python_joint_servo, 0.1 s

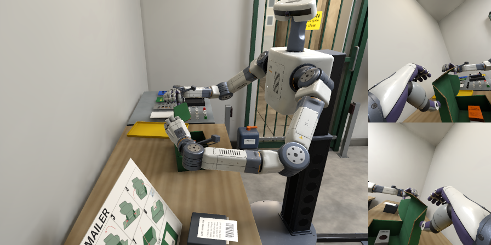R joints 39 35 -32 80 138 -56 -65, 593 -96 1074, 2 88 -47, 36 43 83, 59, tips 15 10 125, 21 84 125, 4 84 125, -13 85 122, -27 87 109. L joints 41 42 -32 71 144 -68 -67, 599 190 1071, 0 -87 -50, -37 46 -81, 70, tips 15 -4 124, 21 -89 126, 4 -89 125, -13 -90 122, -28 -92 108. Torso joints 743. Base. Camera 660 1113 1528, -8 -91 -42, -99 10 -3
right.servo_j([0.674, 0.603, -0.559, 1.397, 2.407, -0.978, -1.129])
right.gripper.move(0.059)
right.move_thumb(0.015, 0.010, 0.125)
right.move_index(0.021, 0.084, 0.125)
right.move_middle(0.004, 0.084, 0.125)
right.move_ring(-0.013, 0.085, 0.122)
right.move_little(-0.027, 0.087, 0.109)
left.servo_j([0.722, 0.731, -0.555, 1.241, 2.517, -1.179, -1.168])
left.gripper.move(0.070)
left.move_thumb(0.015, -0.004, 0.124)
left.move_index(0.021, -0.089, 0.126)
left.move_middle(0.004, -0.089, 0.125)
left.move_ring(-0.013, -0.090, 0.122)
left.move_little(-0.028, -0.092, 0.108)
torso.move(0.743)
base.move(0.000, 0.000, 0.000)

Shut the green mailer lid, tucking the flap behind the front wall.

right.servo_j([0.673, 0.603, -0.560, 1.396, 2.407, -0.978, -1.131])
right.gripper.move(0.060)
right.move_thumb(0.015, 0.009, 0.125)
left.servo_j([0.694, 0.703, -0.507, 1.240, 2.509, -1.198, -1.188])
left.move_thumb(0.016, -0.004, 0.124)
left.move_index(0.021, -0.089, 0.125)
left.move_ring(-0.013, -0.090, 0.121)
